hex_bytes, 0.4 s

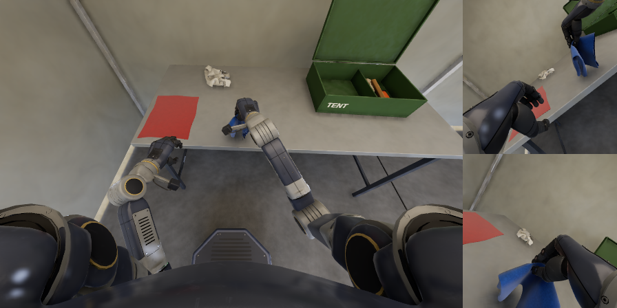R 31 457 494, -16 84 52, -14 -54 83, 0, tips 15 36 126, 24 50 126, 4 51 127, -13 47 122, -28 49 109. L -209 500 329, 9 87 49, -17 50 -85, 35, tips 15 -22 124, 21 -72 125, 4 -72 125, -13 -73 122, -27 -75 110. Base. Head 0 57. Camera 623, 0 84 54, 100 0 0

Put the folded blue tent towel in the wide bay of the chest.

6F68806718107CB82DFFF800800800800800800800800800800800800800800800800800800800800800A13800800800800800800800800800800800800800800800800800800800800
